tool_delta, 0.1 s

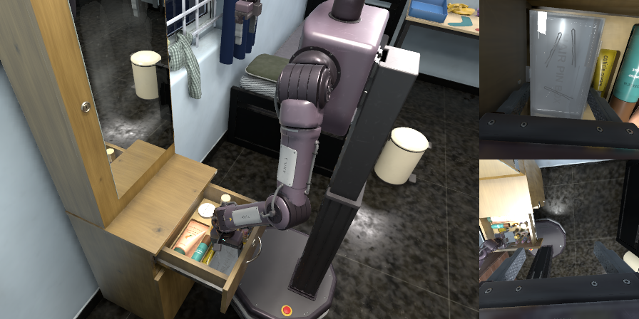R 60 489 1174, 0 100 0, 41 0 91, 110. L 47 1132 692, 11 99 -7, -92 13 38, 89. Base. Camera 1730, 6 68 73, 100 -8 0

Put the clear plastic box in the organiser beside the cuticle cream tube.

R500500500500500500500 L500501501500500500495 B500500500
